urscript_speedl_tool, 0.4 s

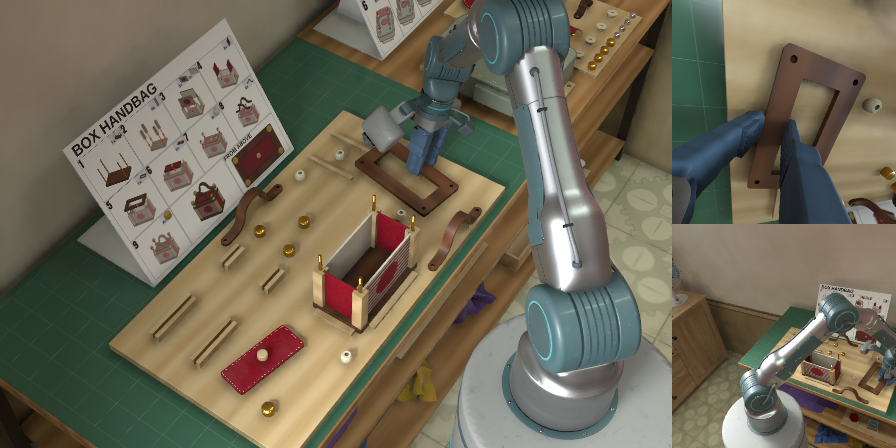R 154 1370 1307, -18 97 -13, -68 -22 -70, 26. Camera 1404, 0 76 65, 100 0 0

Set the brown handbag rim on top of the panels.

speedl(in_tool([-0.003, 0.025, -0.081, -0.01, 0.05, -0.18]), a=5)
rq_move(209)
